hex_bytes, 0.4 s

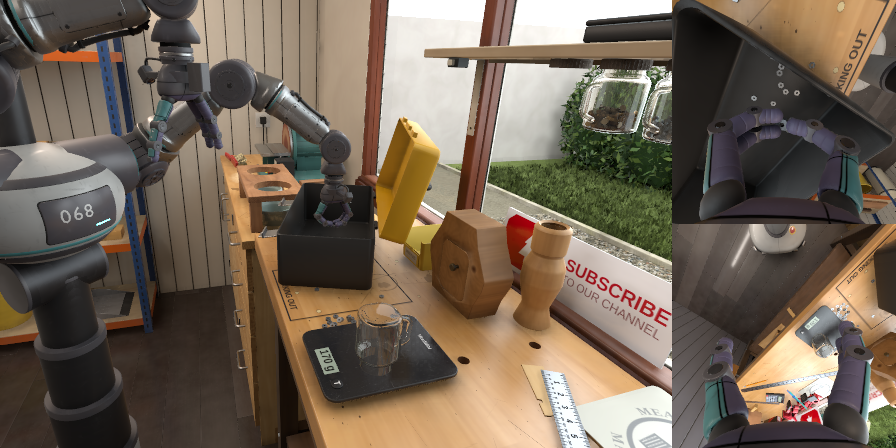R -183 104 511, 0 100 0, 46 0 89, 83, tips 0 -50 96, 8 49 97, -8 49 97. L 4 329 816, 1 100 -2, -92 0 -39, 3, tips 0 7 84, 8 -6 85, -8 -7 85. Camera 462, 1 37 93, 100 -3 0

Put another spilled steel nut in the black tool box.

80080080080080080000080080080080080080080080080073D7FA96E7F47E7802FEA800800800800800800800800800
